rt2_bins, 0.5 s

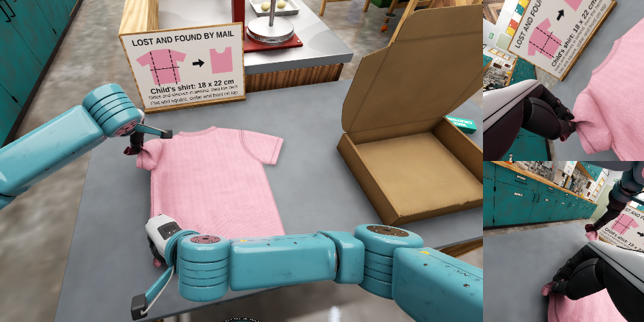R 302 172 51, -5 30 -95, 86 49 11, 0, tips 15 36 125, 21 50 126, 3 47 124. L 550 266 103, -4 23 -97, -98 -21 -1, 0, tips 15 -36 125, 22 -49 125, 5 -49 126. Base. Head 0 52. Camera 143 0 557, 62 0 -79, 0 -100 0

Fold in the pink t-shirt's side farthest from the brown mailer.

0 130 117 130 158 134 129 255 128 128 128 128 128 128 128 128 128 134 99 134 149 132 129 255 128 128 128 128 128 128 128 128 128 128 128 128 128 128
